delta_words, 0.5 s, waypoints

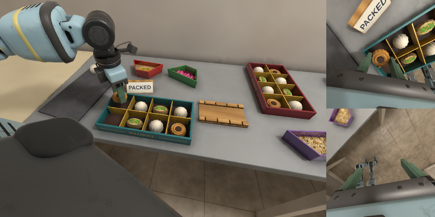R 436 131 -62, 0 100 1, 81 0 -58, 110. L -151 341 377, 0 100 1, 56 1 -83, 49. Base. Camera 406, 0 74 67, 100 0 0

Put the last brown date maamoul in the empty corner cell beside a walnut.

R right 0 L down 35 near 1 close 1 B500500500
